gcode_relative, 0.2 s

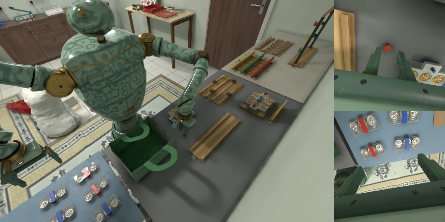R 310 -456 215, 0 0 -100, 0 -100 0, 110. L 470 127 43, -1 0 -100, -100 1 1, 32. Base. Camera 799 -259 741, -52 44 -73, 69 73 -6

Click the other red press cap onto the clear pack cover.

T2 G91 G1 X1.4 Y-1.5 Z-3.4 A0.0 B-0.2 C0.0 S32.0
